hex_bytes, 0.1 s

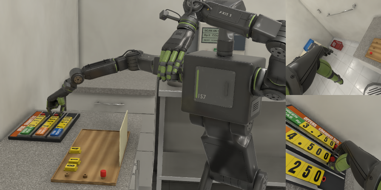R -410 636 1883, 0 100 -1, -100 0 10, 14, tips 15 26 124, 15 67 125, 7 44 65, -10 43 58, -22 41 53. L 95 268 1223, 0 100 0, 56 0 83, 96, tips 15 12 123, 21 -106 124, 4 -106 125, -13 -107 122, -28 -104 102. Base. Camera 671, 1 27 96, 100 -3 0

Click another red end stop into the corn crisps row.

800800800800800800CEA7FD80D7FE8008008007FA80081F8007F98188067F9817800800800800800800000800800800800800800800800800800800800800800800800800800
